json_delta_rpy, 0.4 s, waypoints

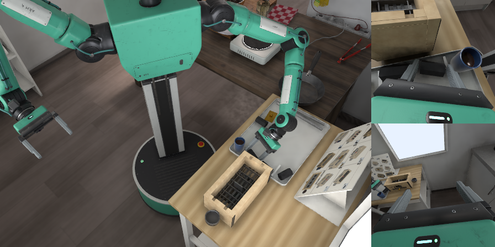R 392 -435 427, 78 49 -40, 53 -85 -1, 110. L 425 297 31, 9 -69 -72, -99 -14 0, 66. Base. Camera 1096 -146 1242, -61 13 -78, 29 96 -6

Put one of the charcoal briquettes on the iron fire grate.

{"left": {"position": {"x": 0.3, "y": -0.4, "z": 4.3}, "rotation": {"roll": 0.0, "pitch": 0.1, "yaw": 0.5}, "grip": 0.41}}
